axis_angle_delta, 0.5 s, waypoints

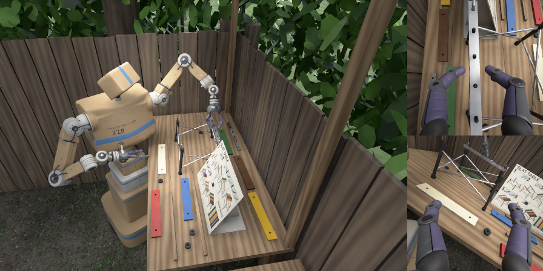R 274 2 156, 23 95 -22, 91 -13 39, 126, tips 0 -74 146, 0 74 147. L 393 466 220, 48 -35 -81, -48 -87 9, 37, tips 0 28 146, 0 -26 147. Base. Camera 1386 -447 1151, -62 51 -60, 63 78 1

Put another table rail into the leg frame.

right position: 0.0 0.0 0.0
left position: -0.1 1.5 3.4; gripper: 3.7; thumb: 0.0 0.0 0.0; index: 0.0 0.0 0.0
base: 0.0 0.0 0.0
